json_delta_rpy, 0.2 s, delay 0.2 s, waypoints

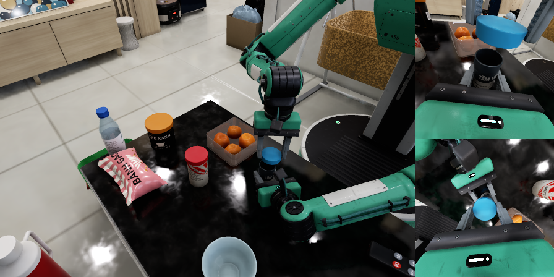R 539 -136 135, 10 9 -99, 71 -71 1, 54. L 535 -149 33, -47 -83 -31, -87 49 0, 45. Camera 974 143 654, -45 -58 -68, -76 64 -4

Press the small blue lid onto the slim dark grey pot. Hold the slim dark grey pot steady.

{"right": {"position": {"x": -0.1, "y": -4.2, "z": -12.3}, "rotation": {"roll": 0.0, "pitch": 0.1, "yaw": -0.1}, "grip": 0.37}, "left": {"position": {"x": 0.3, "y": 0.1, "z": 0.4}, "rotation": {"roll": -0.1, "pitch": -0.1, "yaw": 0.0}, "grip": 0.31}}
